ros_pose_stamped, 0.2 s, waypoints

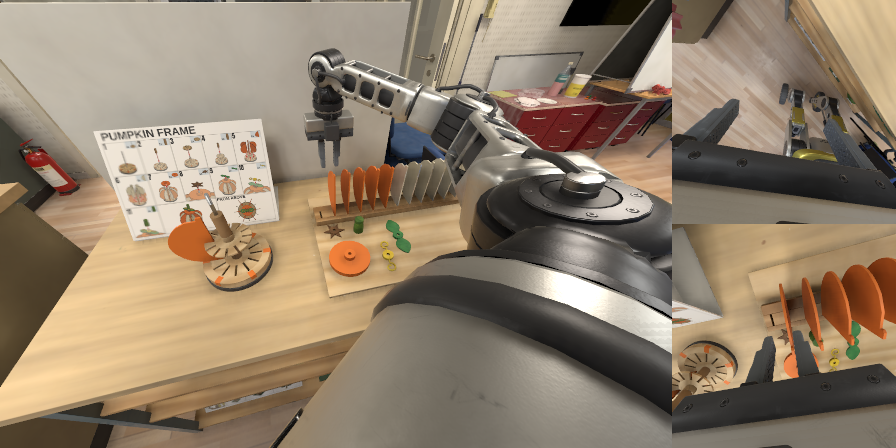R 472 -452 197, 0 0 -100, -57 -82 0, 24. L 280 250 302, 0 0 -100, 0 -100 0, 110. Base. Head -48 45. Camera 94 -60 504, 47 -52 -71, -74 -67 0
right_pose: {position: {x: 0.4722, y: -0.4518, z: 0.1968}, orientation: {x: 0.955, y: -0.298, z: 0.003, w: 0.001}}
right_gripper: {position: 0.0242}
left_pose: {position: {x: 0.2799, y: 0.2495, z: 0.3022}, orientation: {x: 1.000, y: 0.000, z: 0.000, w: 0.000}}
left_gripper: {position: 0.1100}
base: {forward: 0.0000, left: 0.0000, turn_left: 0.000}
head: {pan: -0.836, tilt: 0.787}

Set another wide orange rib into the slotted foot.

right_pose: {position: {x: 0.4703, y: -0.4577, z: 0.1901}, orientation: {x: 0.954, y: -0.298, z: 0.002, w: 0.002}}
left_pose: {position: {x: 0.2798, y: 0.2495, z: 0.3022}, orientation: {x: 1.000, y: 0.000, z: 0.000, w: 0.000}}
